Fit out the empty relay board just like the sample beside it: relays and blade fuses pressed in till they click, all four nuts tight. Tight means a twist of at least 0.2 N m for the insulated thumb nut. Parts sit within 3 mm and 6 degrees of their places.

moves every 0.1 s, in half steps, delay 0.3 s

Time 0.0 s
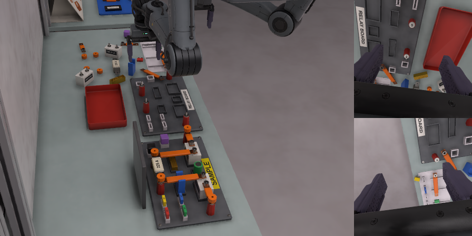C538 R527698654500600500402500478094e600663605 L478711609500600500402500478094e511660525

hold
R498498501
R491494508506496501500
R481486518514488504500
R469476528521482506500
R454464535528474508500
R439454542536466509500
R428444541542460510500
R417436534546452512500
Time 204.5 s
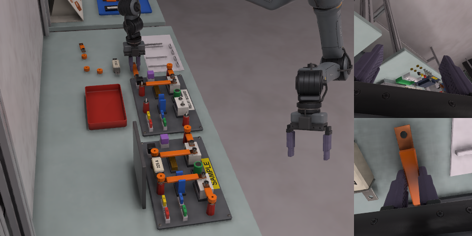C538 R461772686503600491598499521022e463636727 L607717488507586449582466454094e649698589

R500500500498500500508
hold
hold
hold
hold
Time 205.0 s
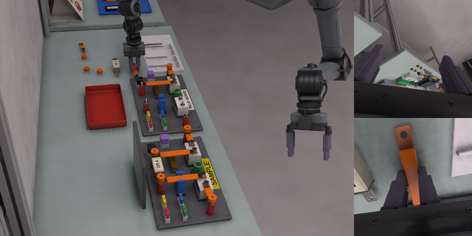C538 R461772686503599490598499521027e464636728 L607717488507586449582466454094e649698589

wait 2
R498472502500500500506
R499444504
R500440498
R504456485502498500500
R508488465
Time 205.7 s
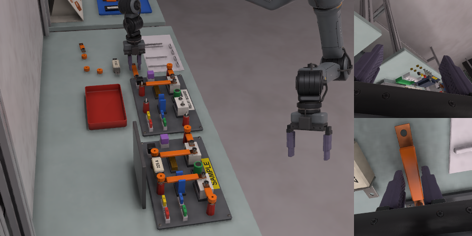C538 R461768686503599490598499521030e464634729 L607717488507586449582466454094e649698589

R508516455
R508516469
R503506490
hold
R500500500
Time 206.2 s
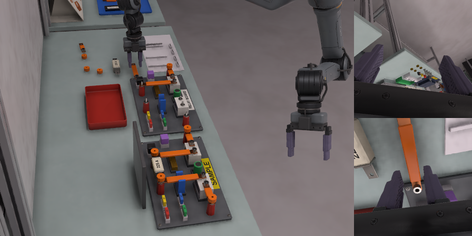C538 R463763679503600491598499522036e465632730 L607717488507586449582466454094e649698589

R502504498
R500520498
R500538498
R501538496
R501528496e489514477
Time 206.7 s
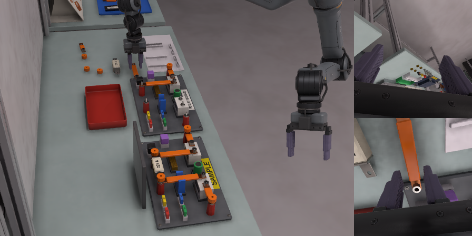C538 R463765679503600491598499521036e463634728 L607717488507586449582466454094e649698589

R500514500
R498504500
hold
hold
R500500500500500500464
